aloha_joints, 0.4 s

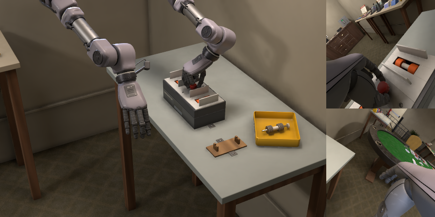R joints 41 -18 26 147 35 -151, 621 45 167, 0 0 -100, 100 0 0, 96, tips 15 -12 123, 26 105 124, 5 106 125, -16 106 122, -40 102 103. L joints 14 18 62 50 -93 -117, 380 337 104, 0 1 -100, 27 96 1, 13, tips 15 -28 124, 22 -66 125, 5 -45 63, -12 -43 56, -28 -40 51. Torso joints 761. Base. Camera 1942 -350 1124, -79 28 -55, 35 94 -2
[0.238, 0.308, 1.082, 0.878, -1.622, -2.038, 0.13, 0.015, -0.028, 0.124, 0.022, -0.066, 0.125, 0.005, -0.045, 0.063, -0.012, -0.043, 0.056, -0.028, -0.040, 0.051, 0.715, -0.316, 0.460, 2.571, 0.612, -2.635, 1.00, 0.015, -0.012, 0.123, 0.026, 0.105, 0.124, 0.005, 0.106, 0.125, -0.016, 0.106, 0.122, -0.040, 0.102, 0.103, 0.761, 0.000, 0.000, 0.000]

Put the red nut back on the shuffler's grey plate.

[-0.119, 0.379, 1.482, 0.951, -0.997, -1.084, 0.19, 0.015, -0.023, 0.124, 0.022, -0.069, 0.126, 0.005, -0.044, 0.068, -0.012, -0.041, 0.060, -0.028, -0.039, 0.055, 0.713, -0.316, 0.463, 2.571, 0.613, -2.636, 1.00, 0.015, -0.012, 0.123, 0.026, 0.105, 0.124, 0.005, 0.106, 0.125, -0.016, 0.106, 0.122, -0.040, 0.102, 0.103, 0.761, 0.000, 0.000, 0.000]
